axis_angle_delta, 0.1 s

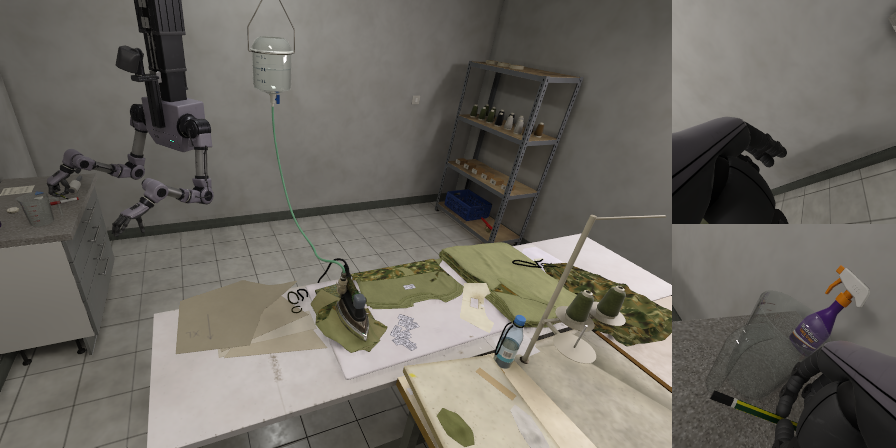R 515 -337 950, 4 0 -100, 97 -26 4, 0, tips 15 38 108, 21 53 110, 5 45 65, -12 42 58, -28 39 52. L 548 293 979, 30 3 -95, -93 24 -28, 96, tips 15 12 123, 26 -105 124, 5 -106 125, -16 -106 122, -40 -102 103. Base. Camera 1335 1749 1890, -77 -40 -50, -50 86 7

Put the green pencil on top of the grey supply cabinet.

right position: 0.5 -1.9 -3.4; rotation: 0.03 0.32 -0.95 6.0; thumb: 0.1 0.5 -0.2; index: 0.0 -0.5 -0.3; middle: 0.0 0.0 0.0; ring: 0.0 0.0 0.0; little: 0.0 0.0 0.0
left position: 0.0 0.0 0.0; thumb: 0.0 0.0 0.0; index: 0.0 0.0 0.0; middle: 0.0 0.0 0.0
base: 0.0 0.0 0.0
